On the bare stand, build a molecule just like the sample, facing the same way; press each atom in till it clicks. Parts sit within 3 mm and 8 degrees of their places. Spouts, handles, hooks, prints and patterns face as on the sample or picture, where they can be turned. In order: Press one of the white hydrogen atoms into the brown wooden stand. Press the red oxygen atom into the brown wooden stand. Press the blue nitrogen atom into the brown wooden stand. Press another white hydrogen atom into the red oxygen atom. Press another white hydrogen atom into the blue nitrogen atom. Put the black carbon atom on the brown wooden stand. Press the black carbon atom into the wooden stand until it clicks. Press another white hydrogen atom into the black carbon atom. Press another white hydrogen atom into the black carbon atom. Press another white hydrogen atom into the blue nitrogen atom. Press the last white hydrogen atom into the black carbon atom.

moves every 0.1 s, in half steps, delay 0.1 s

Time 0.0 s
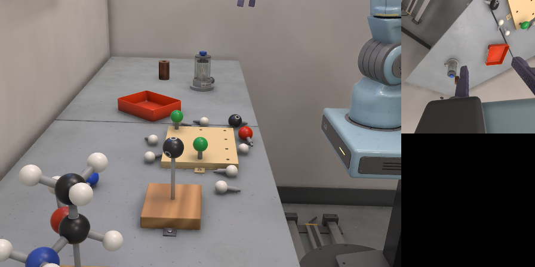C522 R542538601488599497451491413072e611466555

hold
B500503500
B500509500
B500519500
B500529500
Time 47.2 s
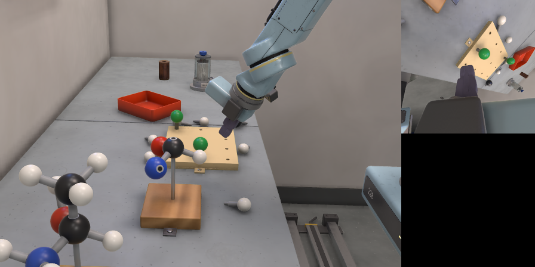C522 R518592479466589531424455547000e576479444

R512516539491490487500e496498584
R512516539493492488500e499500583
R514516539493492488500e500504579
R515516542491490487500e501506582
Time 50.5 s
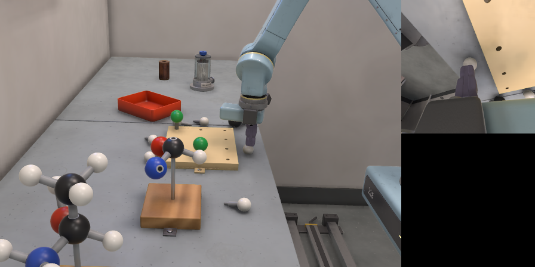C522 R538612513500600501403500526000e577491501

R509504498
R504500499
R502494501
R500484500
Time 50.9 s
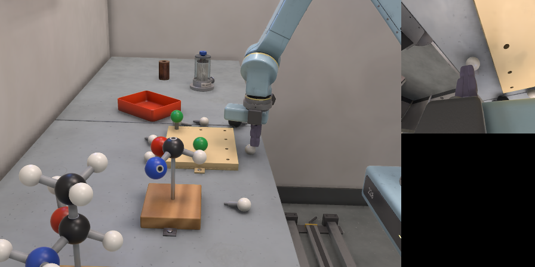C522 R540612513500600501403500526000e578491500

R500476500
R500474500
R499478502
R500486500
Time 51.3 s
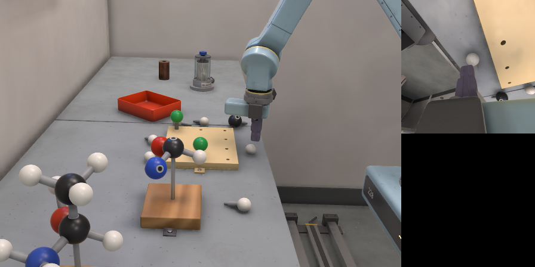C522 R540608513500600501403500526000e581488499

hold
hold
R500500500500500500536
R500492500502502499500
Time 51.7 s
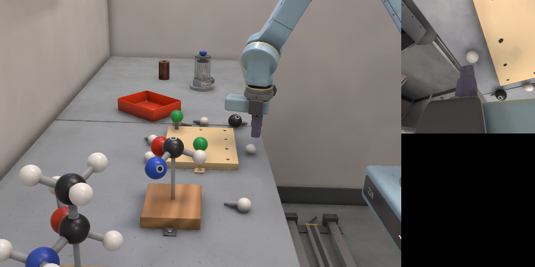C522 R540606513500600501403500526000e582487499

R502482499507506498500
R505476497514512496500
R506478493518516495500
R500484485523518492500
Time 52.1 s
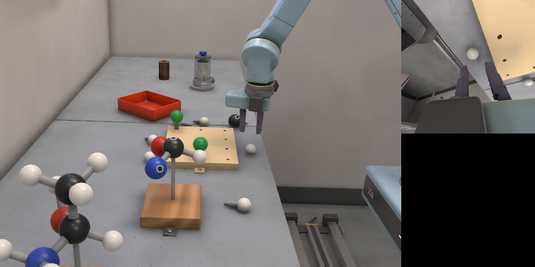C522 R541603512503600508405500532036e581484490

R498490479526518491500
R495502476525520493500
R496514478525520493500
R493522488525518493500
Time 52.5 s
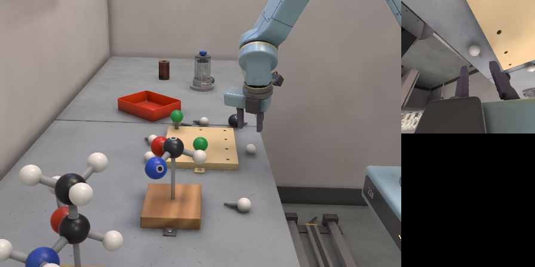C522 R540602508510597524411498546036e572484476

R493522496521514493500
R498522506514510496500
R502520509509506498500
R503514505
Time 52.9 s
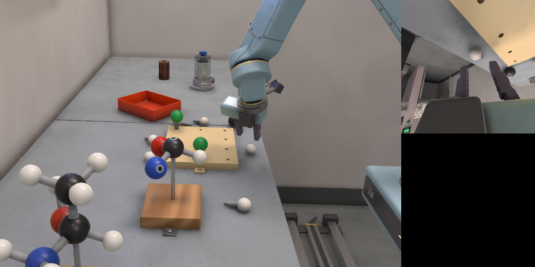C522 R539606508517592535416495554036e564489469

hold
R500500500
hold
R500502500
R501510504
